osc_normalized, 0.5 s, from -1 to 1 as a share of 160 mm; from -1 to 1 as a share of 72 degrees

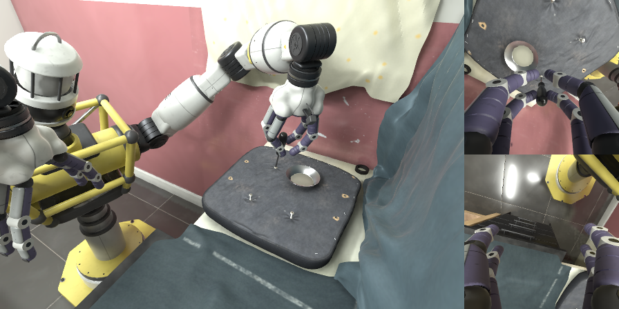R 478 -84 183, 0 0 -100, -58 81 0, 202, tips 29 -117 235, 29 116 235, -29 116 235, -29 -116 235. L 679 567 208, -16 8 -98, -51 -86 1, 11, tips 29 19 235, 29 -18 235, -29 -22 234, -29 23 234. Camera 1106 -32 672, -62 53 -58, 65 76 0

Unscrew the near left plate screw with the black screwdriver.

[0.000, -0.001, 0.000, 0.000, 0.000, 0.000, -1.00, 0.000, 0.000, 0.000, 0.000, 0.000, 0.000, 0.000, 0.000, 0.000, 0.000, 0.000, 0.000, 0.019, 0.062, 0.000, 0.061, -0.032, 0.293, 0.88, 0.000, 0.000, 0.000, 0.000, 0.000, 0.000, 0.000, -0.003, 0.006, 0.000, 0.007, 0.007]
